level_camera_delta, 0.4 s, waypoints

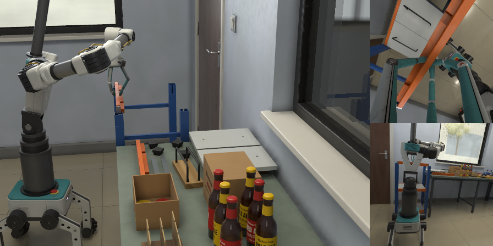R -348 695 2360, -1 100 0, -99 -1 -17, 9, tips 0 -19 198, 3 5 196, -5 5 196. Base. Camera 1620, 0 34 94, 100 1 0

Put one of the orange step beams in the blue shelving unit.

R500505500500500500540t500548476i481467483m520468483 B500500500
